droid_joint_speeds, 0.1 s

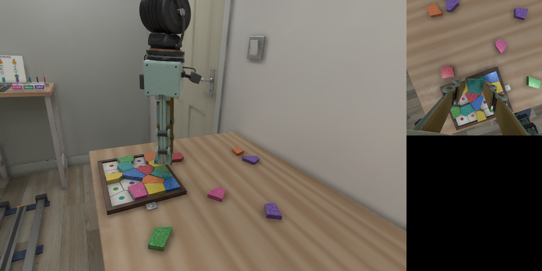R joints -22 39 118 0 22 50, 660 253 85, 2 1 -100, -47 -88 -2, 54. Torso joints 154. Camera 470 -277 356, 47 81 -37, 88 -48 7

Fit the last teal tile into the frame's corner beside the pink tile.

[0.03, -0.15, 0.49, 0.06, -0.35, -0.67, 0.71, 0.000]
